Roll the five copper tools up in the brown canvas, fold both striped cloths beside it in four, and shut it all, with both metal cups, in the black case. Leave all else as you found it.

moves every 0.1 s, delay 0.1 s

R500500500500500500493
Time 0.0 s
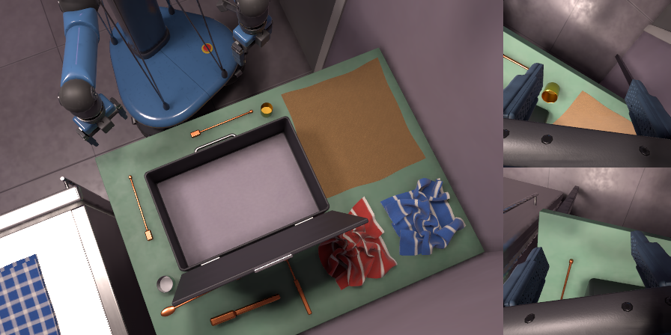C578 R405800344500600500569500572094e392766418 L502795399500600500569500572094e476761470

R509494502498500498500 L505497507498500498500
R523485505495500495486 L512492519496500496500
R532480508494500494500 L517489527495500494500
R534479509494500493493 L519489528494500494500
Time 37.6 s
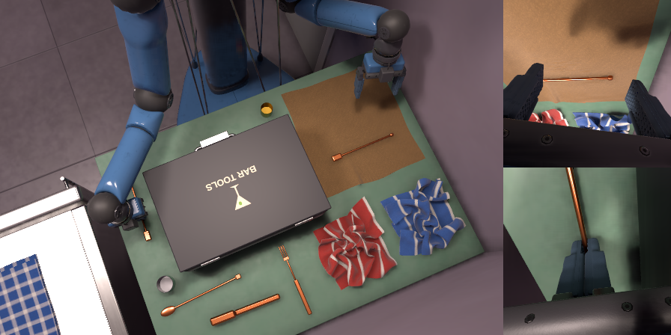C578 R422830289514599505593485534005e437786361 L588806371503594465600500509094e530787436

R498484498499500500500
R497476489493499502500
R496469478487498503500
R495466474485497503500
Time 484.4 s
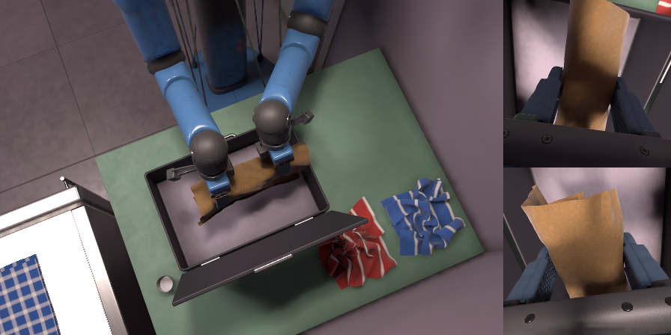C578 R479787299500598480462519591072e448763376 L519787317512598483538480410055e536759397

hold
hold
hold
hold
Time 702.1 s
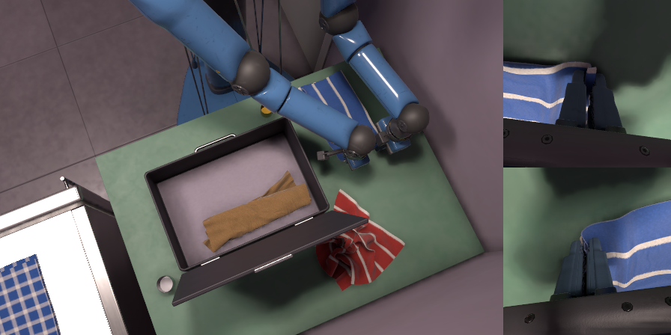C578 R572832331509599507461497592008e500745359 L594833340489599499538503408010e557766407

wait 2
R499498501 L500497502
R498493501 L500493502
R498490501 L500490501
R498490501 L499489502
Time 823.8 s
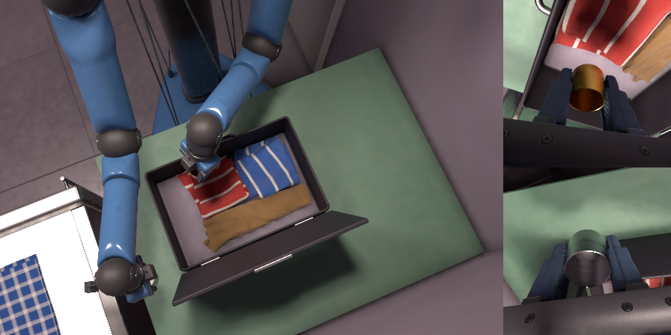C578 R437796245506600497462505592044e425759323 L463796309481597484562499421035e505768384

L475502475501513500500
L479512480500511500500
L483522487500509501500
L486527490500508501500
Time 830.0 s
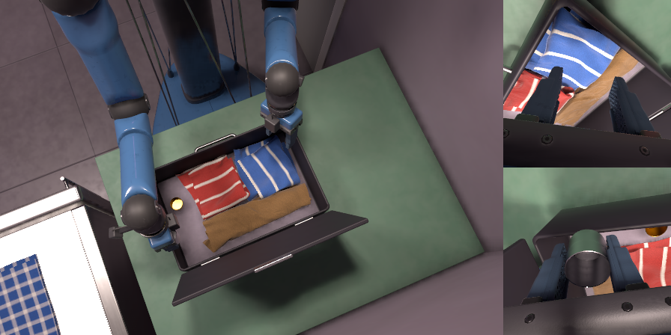C578 R452795271509599486462517591044e427771349 L525794337505596471578478442054e519773426

R518505509501500500500 L541499520497490498500
R511512506503500501500 L541499520497490499500
R503520504506500502500 L538498519498491499500
R500524502506500502500 L523499511499494498500
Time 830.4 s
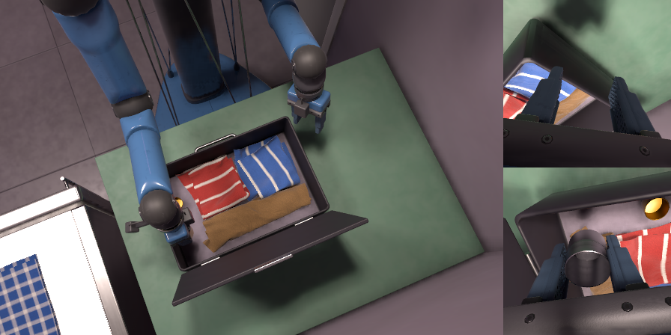C578 R458799274508599490462513592044e428771350 L543793346511594469586475455054e513772433

R499524501506500503500 L507500502
R499524501506500503500 L501500500
R500523502506500502500
R500524502 L500500500
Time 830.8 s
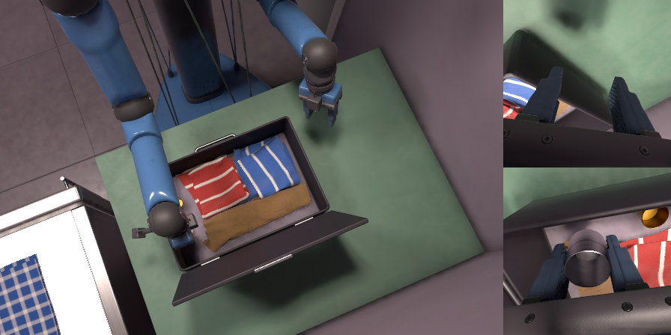C578 R458810275504600499462502592044e429770348 L547793348513594469587474458054e512772433

R500526500
R499527500
R499525500
R500519500
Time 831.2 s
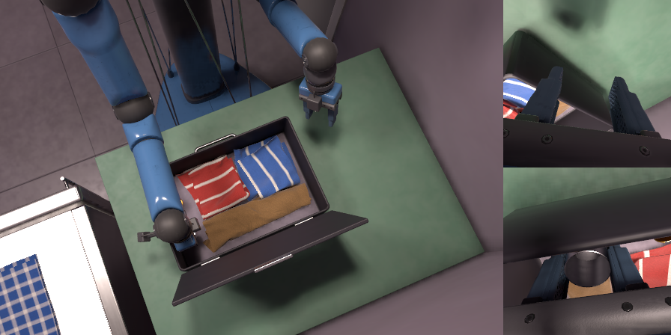C578 R458822275503600501462500592044e429770349 L547793348513594469587474458054e512772433

R500512500
R500509501
R500508501
hold
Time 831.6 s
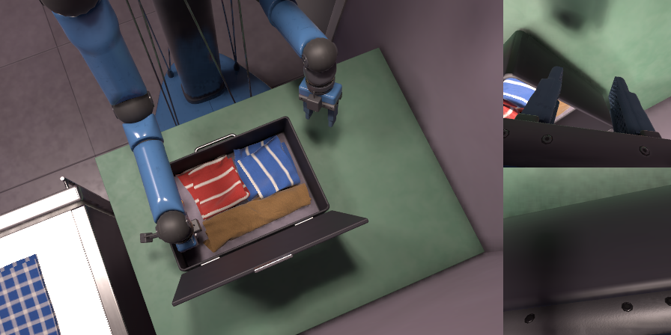C578 R458828275503600501462500592044e429770350 L547793348513594469587474458054e512772433

hold
hold
R500502500500500500520
R500501500
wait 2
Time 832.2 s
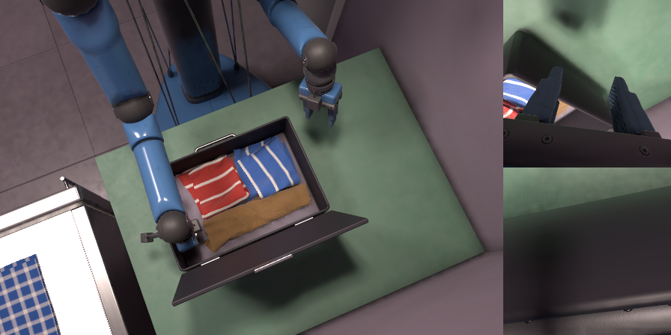C578 R458828275503600501462500592044e429770349 L547793348513594469587474458054e512772433

hold
hold
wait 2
R500499500
R500498500
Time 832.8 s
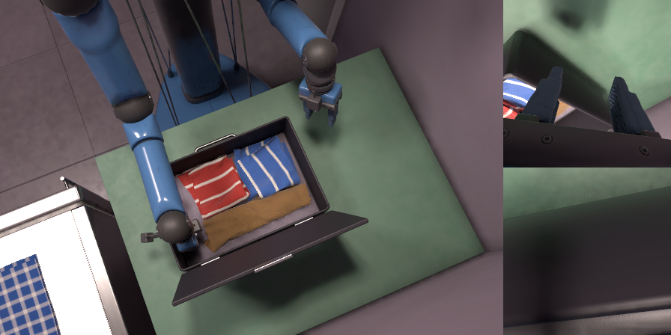C578 R458829275503600501462500592064e429770350 L547793348513594469587474458054e512772433

R500497500
R500489500
R500480500
R500476500
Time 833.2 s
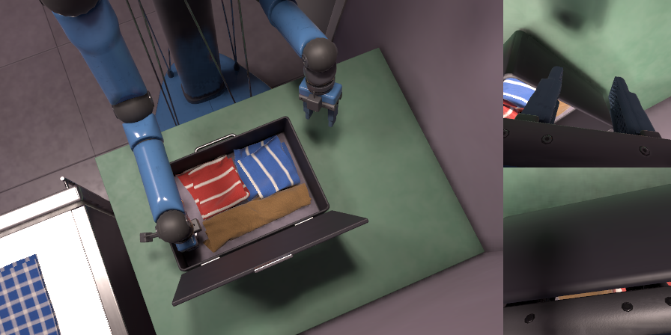C578 R458824275503600501462500592064e429770350 L547793348513594469587474458054e512772433

R500476500
R501476500
R501476501500500500496
R503473502496500499500
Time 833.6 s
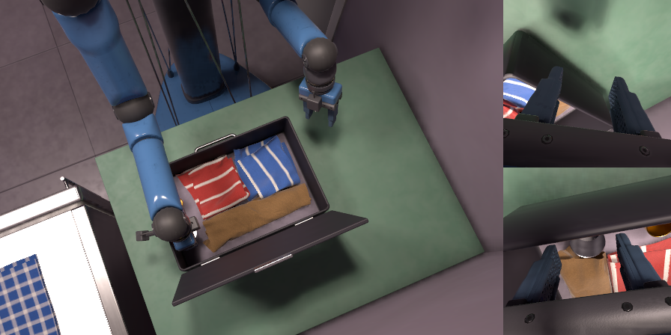C578 R458813275503600501462501592064e429770348 L547793348513594469587474458054e512772433

R506471503492500498492
R507470505491500498500
R507471505491500498500
R504482502
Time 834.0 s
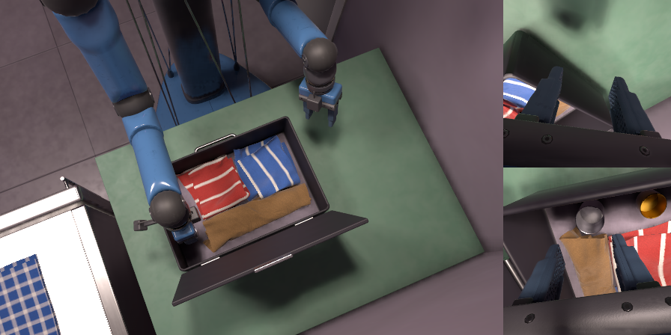C578 R461800277507599487462514591056e429771353 L547793348513594469587474458054e512772433

R501495501499500499500
hold
hold
hold
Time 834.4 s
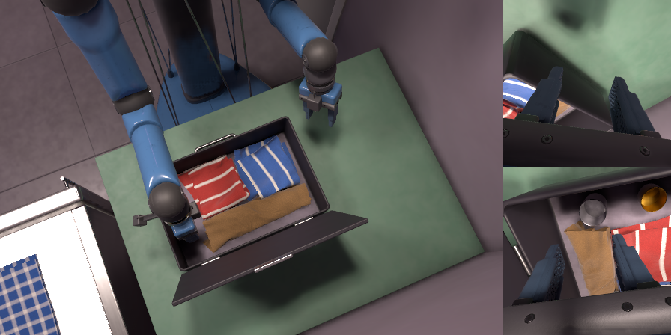C578 R461798277507599486462516591056e428771353 L547793347513594469587474458054e512772433

hold
R500498500 L500498501
R500493500e500493500 L500493500e500493500
R500486500e500486501 L500486500e500485500
R500480500e500481500 L500480500e500481500
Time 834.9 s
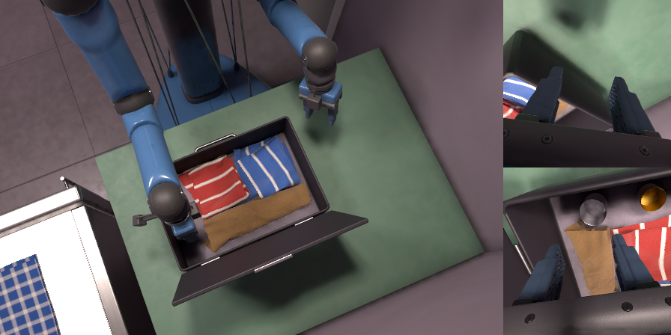C578 R461796277507599486462516591056e429768353 L547791348513594469587474458054e512769433

R500476500e501480499 L500475500e501481497
R500476500e501480499 L500475500e501481497
R500479500e500480500 L500479500e500480499
R500479500e500480500 L500480500e500480500
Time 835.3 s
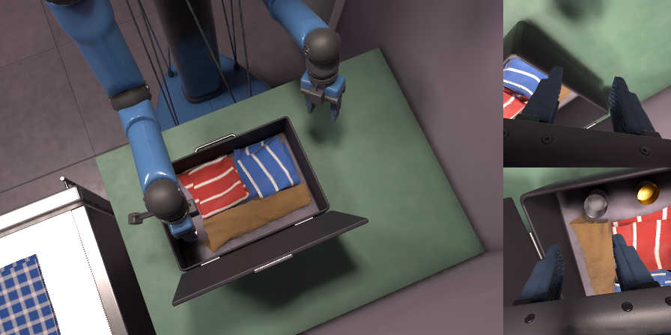C578 R461786277507599486462516591056e429759352 L547780348513594469587474458054e513760432

R500481500e500480501 L500481500e499480501
R500480500e500480501 L500480500e500480500
R499479500e500480500 L500480500e500480500
R500480500e500480500 L500480500e500480500
